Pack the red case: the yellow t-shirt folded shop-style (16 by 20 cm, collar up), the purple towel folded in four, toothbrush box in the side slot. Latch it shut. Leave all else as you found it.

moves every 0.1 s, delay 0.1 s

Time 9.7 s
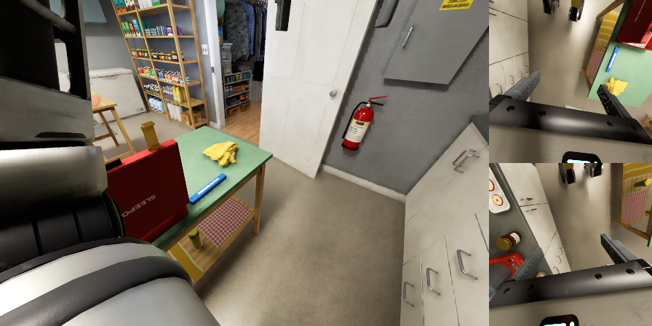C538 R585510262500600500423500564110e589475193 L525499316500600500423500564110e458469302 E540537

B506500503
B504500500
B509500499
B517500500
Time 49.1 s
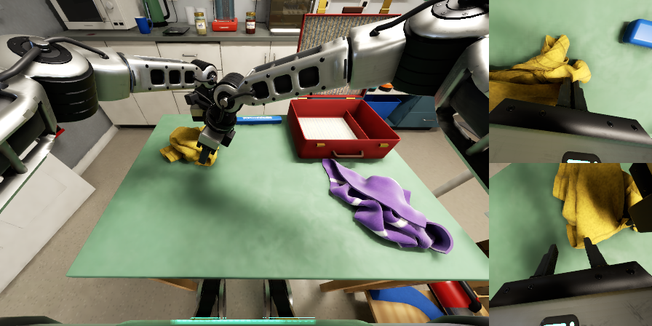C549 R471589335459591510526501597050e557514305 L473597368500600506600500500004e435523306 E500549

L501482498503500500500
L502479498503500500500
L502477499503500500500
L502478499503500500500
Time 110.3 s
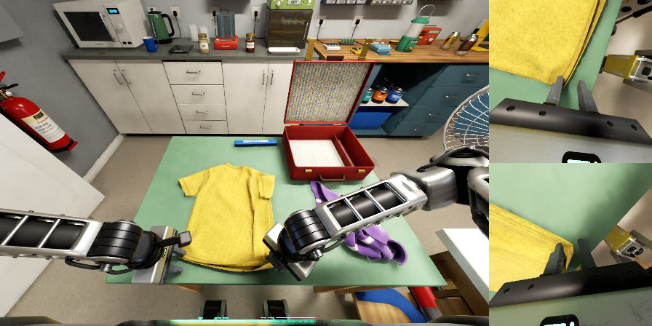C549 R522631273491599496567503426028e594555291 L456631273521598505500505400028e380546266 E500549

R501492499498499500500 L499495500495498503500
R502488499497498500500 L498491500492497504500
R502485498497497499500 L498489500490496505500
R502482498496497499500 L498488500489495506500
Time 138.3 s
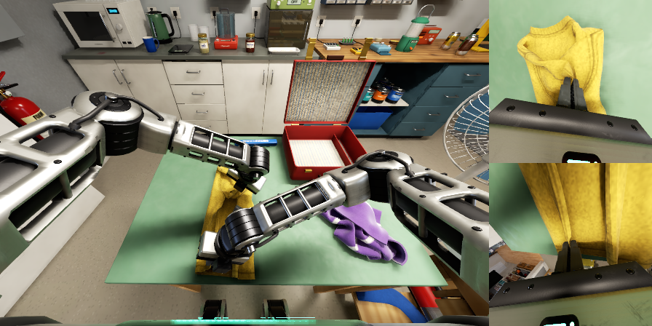C549 R476629273458590491591542496003e567565298 L495627332477593528583534456003e445541306 E500549

hold
L501500500
hold
hold
hold
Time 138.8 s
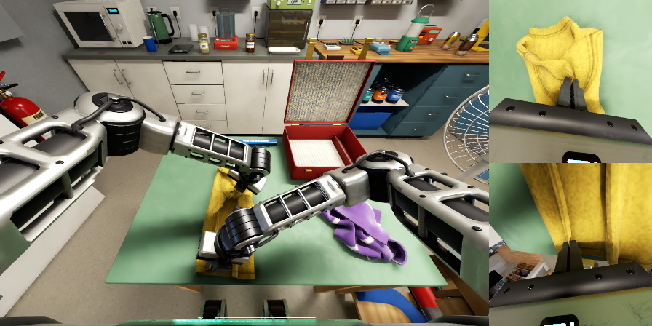C549 R476629273458590491591542496003e567565298 L495627332477593529583534456003e445541306 E500549

R500500500500500500520 L500500500500501500519
hold
L500500500500500500500
hold
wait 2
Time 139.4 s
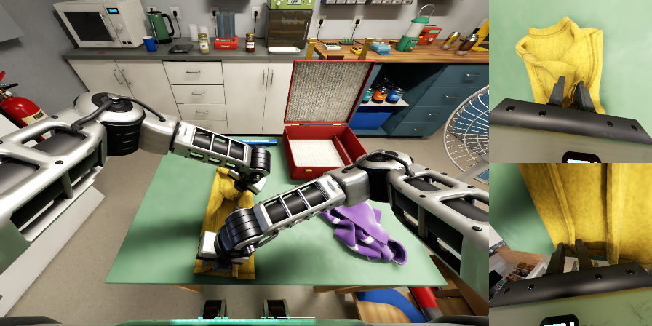C549 R476629273458590491591542496022e567565298 L495627332477593529583534456022e445541306 E500549

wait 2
R507498500499500499500 L505497497499500499500
R514494500499501496500 L509493494498500498500
R517488500500502493500e503486507 L508487495497497496500
R516484501500503491500 L504482497495494494500
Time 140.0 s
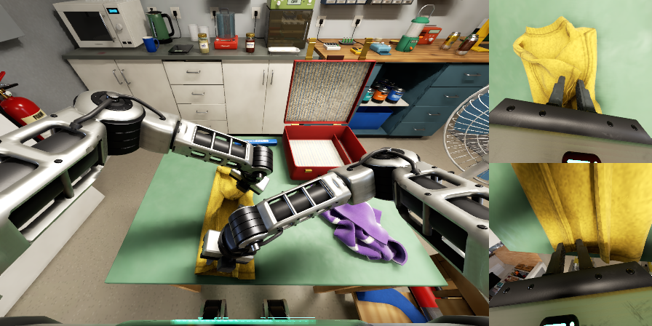C549 R481626273463592491593537495023e569561299 L498624330480594526585530456022e445540307 E500549

R514482503499504488500 L499479498494491492500
R513481504498505487500 L497479498493489492500
R512485503498507490500 L494484498494487494500
R512490503497509494500 L492489498496485496500
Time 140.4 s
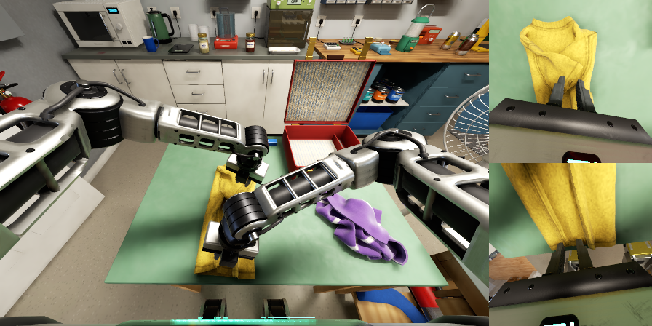C549 R487619274478597491597521486023e567555302 L497615329487598515593517469022e438537307 E500549

R511492503496511496500 L489492497497484496500
R511493503496511496500 L487493495497484497500
R511494503497510496500 L484493494497485497500
R510494504497510497500 L484493493497485497500e479495496
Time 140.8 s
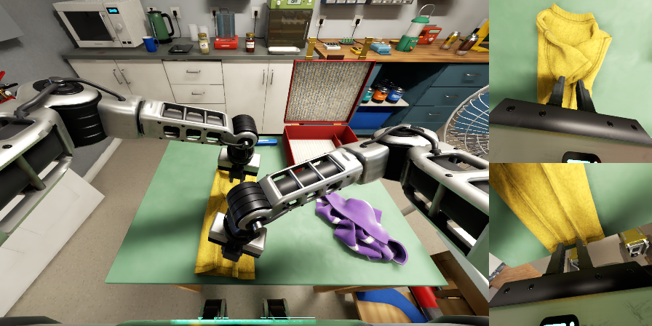C549 R492615275482598489594514470023e571553302 L491612327490599507599511491022e430536306 E500549

R510494503496511497500 L482494492497484497500e478496495
R510495503496511497500 L482495492497484497500e477498494
R510496503496510496500 L481496491497484497500e477499493
R510496503497510496500 L481495490497484497500e476496492
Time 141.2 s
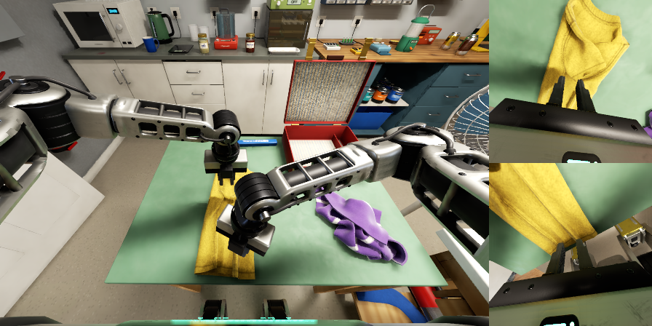C549 R496613277484598487589508456023e574552301 L484610324494600502599506513022e423535304 E500549

R510496503497511497500 L481496490497485497500e477499491
R510497502496510497500 L482497490497485497500e477500490
R510497502496510496500 L483498489497484497500
R510498501496511496500 L484498489497484497500
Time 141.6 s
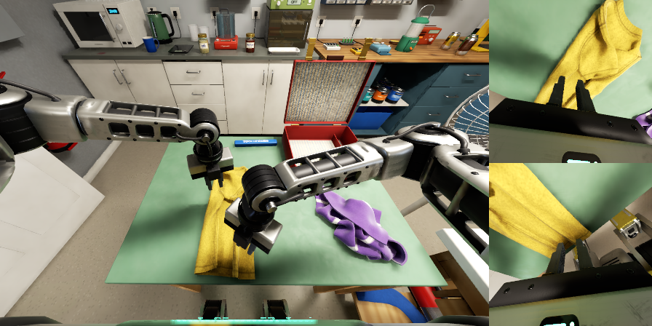C549 R501612278487598483581501442023e578552300 L476608319499600497593502536022e412534300 E500549

R510499501497510497500 L486498489497485497500
R510500500497510497500 L488499489497485497500
R510499500498511498500 L490500488497484498500
R510500500499512499500 L491500488497484498500
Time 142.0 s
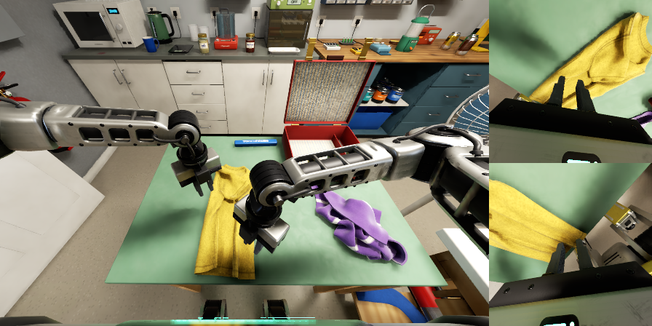C549 R506611278489598481569494428023e583551298 L470607314505600493580500560022e401535293 E500549

R509500500499513500500 L492500487497484498500
R509500499499513500500e513499494 L492501486497484499500
R510500499500513499500e513499494 L491501485497484499500
R510500498500513500500e513498493 L492501485496484499500
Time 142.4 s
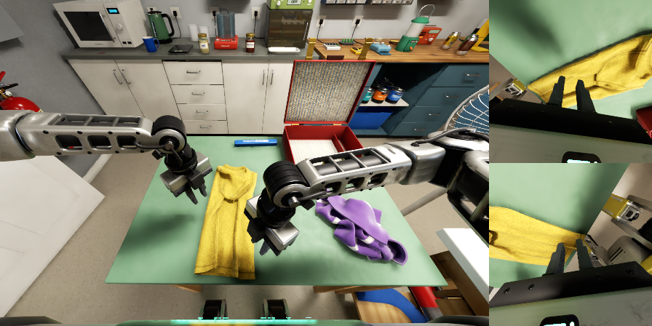C549 R510611278486597483553493416023e589551296 L466607307510599490563502578022e395536288 E500549

R509501498500512500500e514501492 L493502484496484499500
R509501498500512500500e512501492 L493502482497485499500
R509501497499513500500 L493503481497485499500
R510501497499513500500 L494503481497484499500
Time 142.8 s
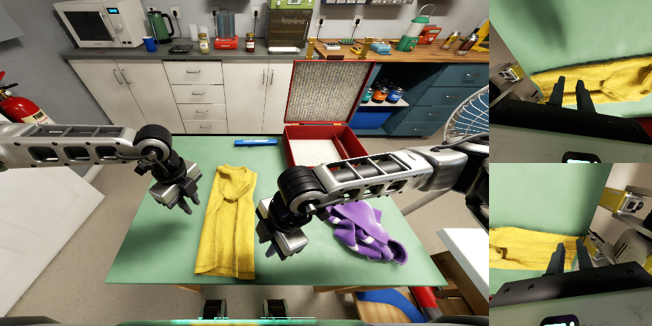C549 R513611277483597485538493408023e594551293 L463608301513598488545504589022e391536284 E500549

R509501497500512500500e514517483 L495503481497484499500
R508501497500512500500e513540470 L496503481497485499500
R509502496500511500500e509549462 L496504481497486499500
R509502497500510499500e506543463 L497504483498487499500
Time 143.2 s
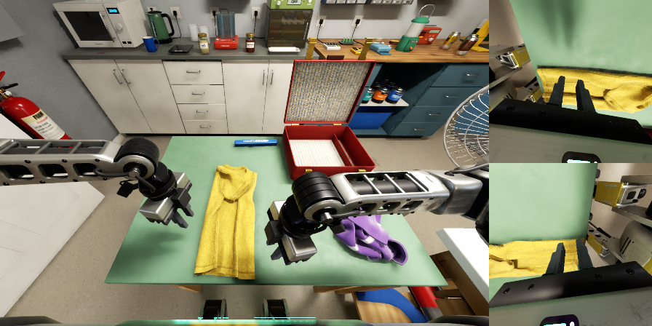C549 R517612275480597488520492402023e600560284 L461610292518598488523508597022e386538278 E500549

R507502497500508500500e501531470 L498503486498490499500
R505502498500506500500e501520479 L499503490498493499500
R503501499500504500500e499510489 L499502495499496500500
hold
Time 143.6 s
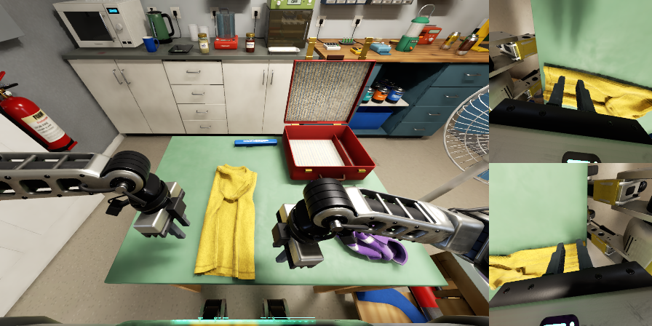C549 R520612274479597490508492401023e602575270 L460611287521597488509510599022e382539273 E500549

hold
R496501498500499500514e494507499 L502501496500500500514
R492501496501499500500e488514497 L505502492501501500500
R487502494e482519495 L508503488
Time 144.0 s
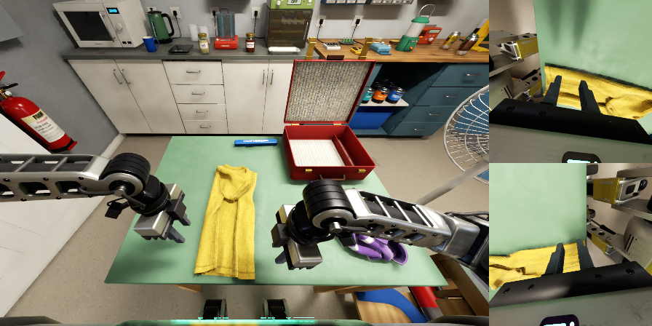C549 R519612274479597490509492401036e601576270 L461611286521597488508510599036e382539273 E500549

R484504493502499500500e478521494 L510505485502501500500
R483506492502498499500e478521494 L511508483502501500500
R483508491502498499500e479517495 L511509482502501500500
R484510492502499500500e483513495 L510510483502502500500e505519501
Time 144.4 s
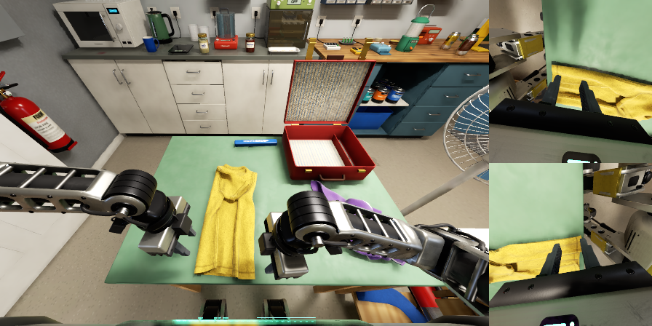C549 R511615270480598493511495401037e590587267 L466615278520597491510507599036e385543276 E500549

R485511493502499500500e486511496 L509512484502502499500e503533491
R486512493502498500500 L508513486502501500500e501539485
R488512494503498500500 L507514487503501500500e504535485
R490513495503499500500 L506514488503501500500e504528486
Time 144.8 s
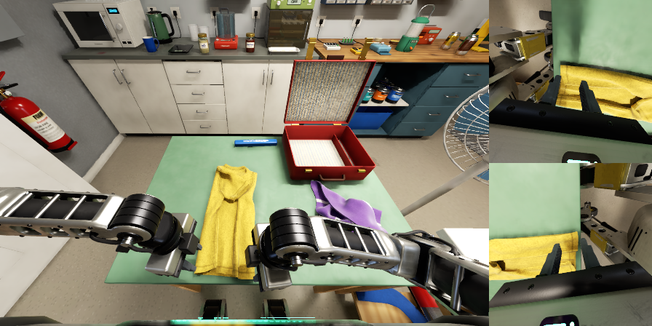C549 R506620267480598495513498401037e585590266 L469619272520598493513504599036e386554273 E500549

R491514495503499500500 L505515489504501500500e504524487
R493515496504499500500 L504515492506501500500e503522485
R494515498506499501500 L503515495507501500500e503520483
R496512499506500501500 L502513496506500500500e502515485
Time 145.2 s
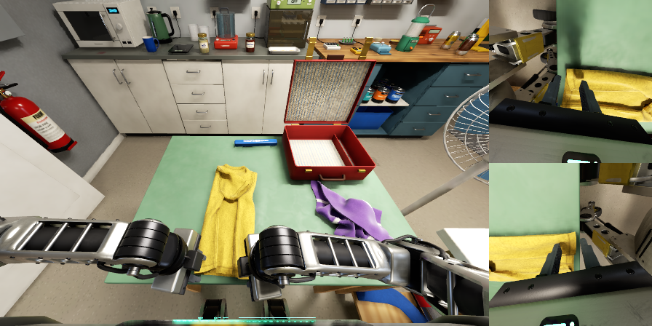C549 R502626266480598501514504401037e582592264 L471626268520598500514497599036e388565267 E500549

R498509499504500500500 L501509497504500500500e501510490
R499505500 L501505499502500500500
L501502500501500500500
L500500500
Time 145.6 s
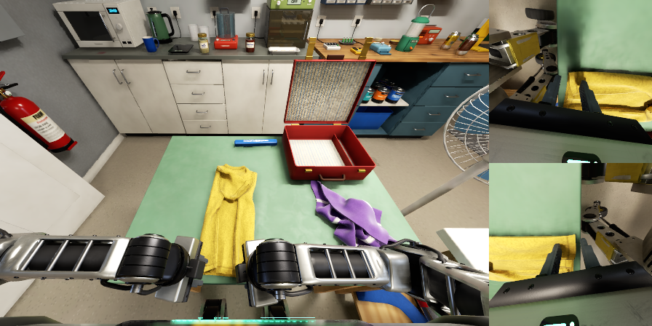C549 R501629265480598505515509401037e582593262 L472629267520598505514492599036e389570262 E500549

R500500500
hold
R501502502 L500502502
R501503504500501500500 L500503504
R500504504 L500504504
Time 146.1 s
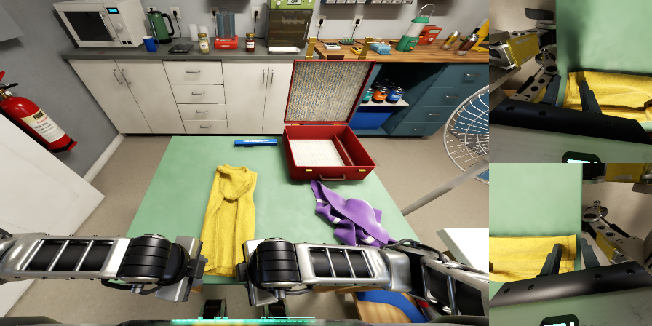C549 R501630266480598506514509401037e583593262 L472630268520598505514492599036e389570262 E500549

R500505502 L500504503
R500505501 L501505501
R500505500 L501506500
L501506500
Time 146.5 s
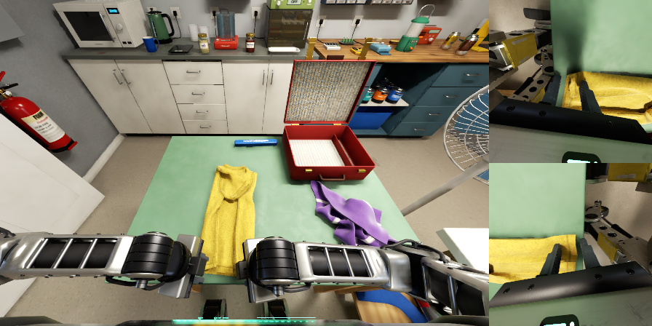C549 R501631267480598506514509401036e583593262 L472631269520598506514491599036e389571262 E500549

R500504500 L501505500500499499500
R500503500 L500504500
L500503500
hold
hold
